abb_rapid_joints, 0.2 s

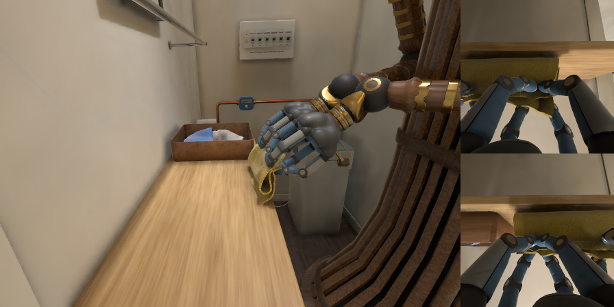R joints -15 -34 -18 120 -44 -44 1, 438 -69 951, 79 1 -61, 43 70 57, 13, tips 0 -12 178, 10 -2 179, 0 21 179, -19 3 180. L joints -34 -33 -8 121 -46 -52 12, 437 77 951, 79 0 -61, -43 71 -56, 16, tips 0 17 176, 16 2 174, 1 -18 176, -18 -1 176. Torso joints 597. Base. Camera 534 632 1202, 3 -93 -36, -100 -2 -3
T_ROB_R: MoveAbsJ [-15.5,-34.4,-17.7,120.4,-44.4,-44.5,1.2], vmax, fine, tool0;
T_ROB_R: g_MoveTo 13.3;
T_ROB_R: Set_thumb [0.0,-12.1,178.4];
T_ROB_R: Set_index [9.5,-1.6,179.3];
T_ROB_R: Set_middle [-0.3,20.9,178.9];
T_ROB_R: Set_ring [-19.5,3.5,180.0];
T_ROB_L: MoveAbsJ [-34.3,-32.6,-8.4,120.7,-46.0,-52.2,11.6], vmax, fine, tool0;
T_ROB_L: g_MoveTo 16.0;
T_ROB_L: Set_thumb [0.0,17.2,175.7];
T_ROB_L: Set_index [16.1,2.0,174.5];
T_ROB_L: Set_middle [0.6,-18.4,175.9];
T_ROB_L: Set_ring [-17.8,-1.3,175.6];
Set_torso [596.6];
Set_base [0.0,0.0,0.0];

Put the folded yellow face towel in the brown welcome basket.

T_ROB_R: MoveAbsJ [-16.2,-34.1,-16.4,122.8,-41.5,-46.7,-1.7], vmax, fine, tool0;
T_ROB_R: g_MoveTo 0.0;
T_ROB_R: Set_thumb [0.0,0.1,171.3];
T_ROB_R: Set_index [-9.9,0.0,166.5];
T_ROB_R: Set_middle [0.4,1.2,168.2];
T_ROB_R: Set_ring [2.7,-0.3,167.7];
T_ROB_L: MoveAbsJ [-34.4,-31.4,-8.6,122.2,-44.3,-54.4,9.4], vmax, fine, tool0;
T_ROB_L: g_MoveTo 1.0;
T_ROB_L: Set_thumb [0.0,12.2,172.9];
T_ROB_L: Set_index [7.3,0.0,169.5];
T_ROB_L: Set_middle [0.2,-6.5,169.6];
T_ROB_L: Set_ring [-6.5,-0.1,169.7];
Set_base [-0.1,0.0,0.0];
